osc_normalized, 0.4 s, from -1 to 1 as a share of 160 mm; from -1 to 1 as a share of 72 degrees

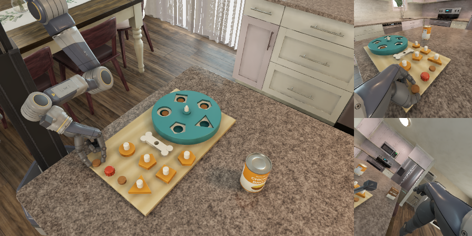R 484 -101 238, 65 17 -74, 72 19 67, 96, tips 15 -12 123, 21 106 124, 4 106 125, -13 107 122, -28 104 102. L 513 102 28, 56 -14 -82, -26 -97 0, 16, tips 15 -24 124, 15 -66 127, 6 -44 74, -10 -40 66, -22 -39 60. Base. Camera 1063 -7 720, -55 43 -71, 62 79 0

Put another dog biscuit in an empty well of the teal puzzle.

[0.001, 0.000, 0.000, 0.000, 0.000, 0.000, -1.00, 0.000, 0.000, 0.000, 0.000, 0.000, 0.000, 0.000, 0.000, 0.000, 0.000, 0.000, 0.000, 0.000, 0.000, 0.000, 0.005, 0.019, 0.127, 0.003, -0.002, -0.006, 1.00, 0.005, -0.033, -0.004, 0.006, 0.029, -0.007, 0.000, 0.000, 0.000, 0.001, 0.001, -0.007, 0.005, 0.000, -0.008, 0.000, 0.000, 0.000]
